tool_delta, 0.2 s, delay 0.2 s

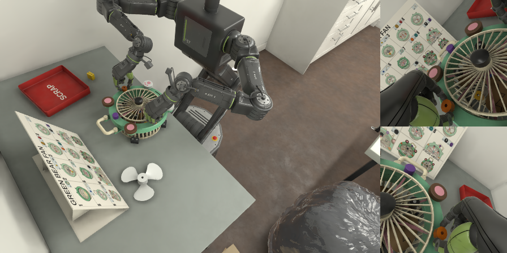R -203 828 828, 1 100 1, -86 1 -50, 11, tips 16 29 124, 15 66 125, 7 43 73, -10 40 65, -21 39 58. L -52 825 656, 0 100 0, 92 -1 39, 12, tips 15 -28 124, 15 -66 126, 6 -44 74, -10 -40 66, -22 -39 60. Base. Camera 962, 9 79 60, 99 -12 0

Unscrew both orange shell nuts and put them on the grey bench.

R501500500499499533489t500506498i500495499m500500498r500500498l500500498 L500499499501501533488t500496499i500507499m500500499r500500499l501500499 B500500500
